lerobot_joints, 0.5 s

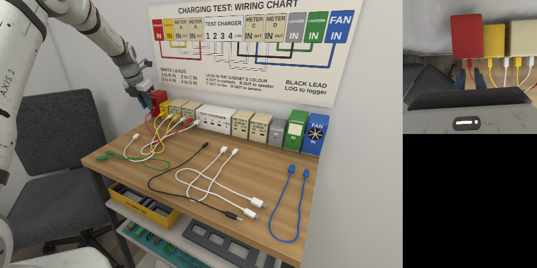R joints 14 44 78 -11 43 34, 733 -195 79, 23 -19 -95, -65 -76 -1, 20. Torso joints 426. Base. Camera -108 -260 398, 85 -16 -50, -21 -98 -5
{"j1.pos": 13.8, "j2.pos": 44.2, "j3.pos": 77.9, "j4.pos": -11.0, "j5.pos": 42.7, "j6.pos": 33.7, "grip.pos": 18, "t1.pos": 425.8, "forward.pos": 0.0, "left.pos": 0.0, "turn_left.pos": 0.0}

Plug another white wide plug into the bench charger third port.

{"j1.pos": 14.6, "j2.pos": 33.8, "j3.pos": 96.7, "j4.pos": 3.9, "j5.pos": 33.2, "j6.pos": -9.9, "grip.pos": 27, "t1.pos": 425.8, "forward.pos": 0.0, "left.pos": -0.1, "turn_left.pos": 0.0}
